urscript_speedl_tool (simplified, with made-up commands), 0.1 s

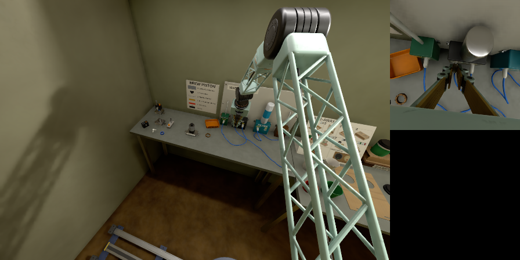R 327 760 868, 10 96 27, 94 0 -33, 13. Base. Camera 1588, 0 69 72, 100 0 0

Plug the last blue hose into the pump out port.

speedl(in_tool([0.020, -0.001, 0.007, 0.02, 0.09, 0.01]), a=5)
rq_move(255)
set_base([0.000, 0.000, 0.00])
